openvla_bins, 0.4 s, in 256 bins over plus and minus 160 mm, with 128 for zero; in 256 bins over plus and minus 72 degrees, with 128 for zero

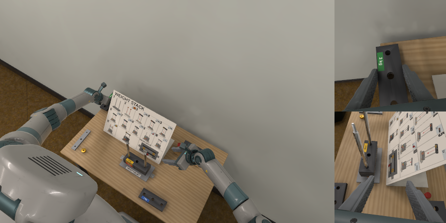R 13 229 1183, -57 12 81, 58 -64 50, 72. L -389 -78 1549, 19 6 98, 88 44 -20, 56. Base. Camera 2047, 9 -56 -83

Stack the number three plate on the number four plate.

128 128 128 128 128 128 143 96 95 70 124 115 116 90 128 128 128
